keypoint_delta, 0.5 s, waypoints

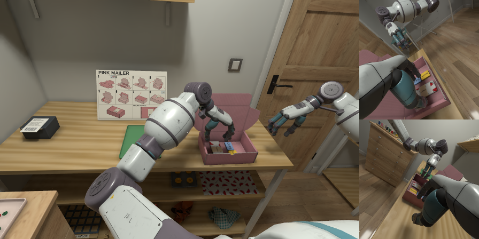R 506 498 663, -17 98 -1, -98 -17 -7, 50, tips 21 23 153, 30 93 155, 6 93 155. L 203 521 633, 0 100 5, -99 0 -12, 66, tips 21 -15 153, 30 -102 155, 5 -101 155. Base. Camera 649, 3 56 83, 100 -6 0

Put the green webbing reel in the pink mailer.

R501500500504501500495500500t500499500i500500500m500500500 L311503497494500493502501504t500500500i500500500m500500500 B500500500
